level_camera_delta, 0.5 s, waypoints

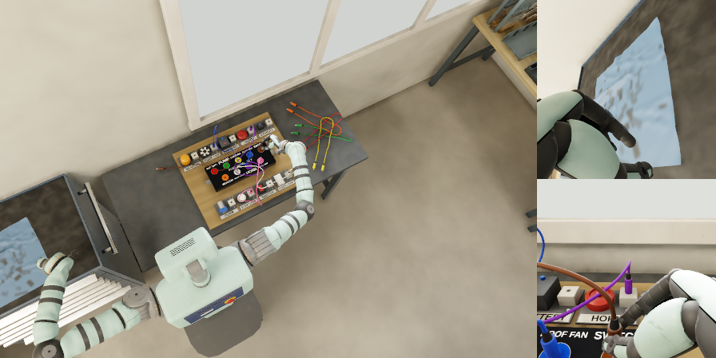R 103 1785 806, -70 70 -12, -19 -2 98, 2, tips 14 28 104, 13 48 106, 5 38 53. L -721 1632 187, -10 97 -24, 93 0 -37, 10, tips 13 -24 104, 13 -56 105, 5 -36 62. Base. Camera 2694, 7 94 33, 100 -7 0

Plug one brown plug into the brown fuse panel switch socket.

R500514500500500500498t501510497i502489496 L500500500t500500500i500500500m500500500 B500500500
